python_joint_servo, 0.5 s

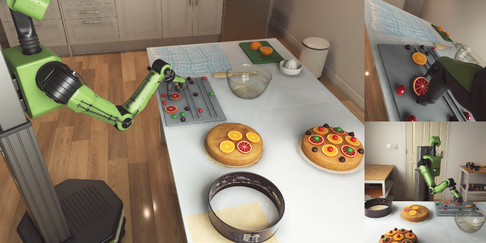R joints 35 -4 96 -93 -4, 626 -116 27, 0 2 -100, 100 10 1, 37, tips 15 8 124, 15 78 125, 6 43 69, -10 41 61. Torso joints 537. Base. Camera -259 -1182 907, 52 60 -61, 75 -66 0
arm.servo_j([0.609, -0.073, 1.667, -1.629, -0.071])
arm.gripper.move(0.037)
arm.move_thumb(0.015, 0.008, 0.124)
arm.move_index(0.015, 0.078, 0.125)
arm.move_middle(0.006, 0.043, 0.069)
arm.move_ring(-0.010, 0.041, 0.061)
torso.move(0.537)
base.move(0.000, 0.000, 0.000)

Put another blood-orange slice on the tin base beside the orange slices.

arm.servo_j([0.757, 0.008, 1.700, -1.825, -0.048])
arm.gripper.move(0.022)
arm.move_thumb(0.016, 0.013, 0.124)
arm.move_index(0.015, 0.074, 0.125)
